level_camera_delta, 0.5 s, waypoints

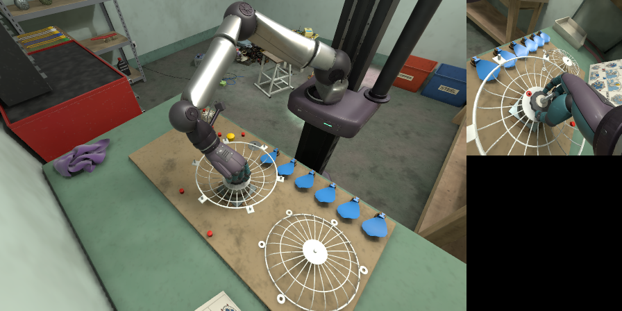R -9 522 375, 6 99 11, 84 0 -54, 28, tips 13 18 124, 16 77 125, 6 45 62, -10 42 56, -22 42 51. Base. Camera 626, -2 76 65, 100 3 0

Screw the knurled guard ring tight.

R500500501500549500486t506532491i503468491m500500500r500500500l501499500 B500500500
